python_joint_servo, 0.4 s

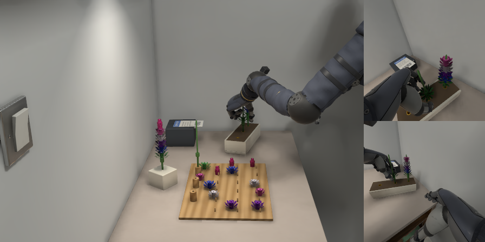R joints -33 18 -24 135 -29 -60 85, 335 -147 104, 34 37 -86, 78 -63 3, 96, tips 15 -12 123, 21 106 124, 4 106 125, -13 107 122, -28 104 102. L joints 40 14 -60 84 29 -52 54, 558 -70 108, -9 -41 -91, -98 21 0, 32, tips 14 -14 125, 15 -79 126, 6 -44 74, -10 -40 64, -22 -40 58. Torso joints 772. Camera 115 1601 652, 36 -88 -30, -93 -37 -5
right.servo_j([-0.579, 0.311, -0.421, 2.364, -0.514, -1.053, 1.479])
right.gripper.move(0.096)
right.move_thumb(0.015, -0.012, 0.123)
right.move_index(0.021, 0.106, 0.124)
right.move_middle(0.004, 0.106, 0.125)
right.move_ring(-0.013, 0.107, 0.122)
right.move_little(-0.028, 0.104, 0.102)
left.servo_j([0.690, 0.249, -1.044, 1.472, 0.509, -0.914, 0.941])
left.gripper.move(0.032)
left.move_thumb(0.014, -0.014, 0.125)
left.move_index(0.015, -0.079, 0.126)
left.move_middle(0.006, -0.044, 0.074)
left.move_ring(-0.010, -0.040, 0.064)
left.move_little(-0.022, -0.040, 0.058)
torso.move(0.772)

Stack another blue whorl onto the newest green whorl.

left.servo_j([0.740, 0.266, -1.009, 1.574, 0.547, -1.035, 0.958])
left.move_ring(-0.010, -0.040, 0.065)
left.move_little(-0.021, -0.039, 0.059)
